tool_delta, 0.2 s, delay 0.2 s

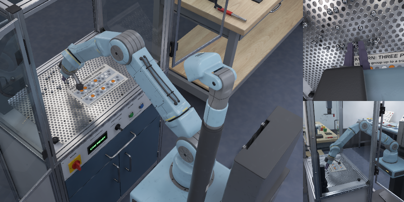R -333 1266 1297, -33 90 27, 63 0 78, 11. Base. Camera 2100, 3 73 68, 100 -3 0

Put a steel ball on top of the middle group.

R497500508500500500506 B500500500
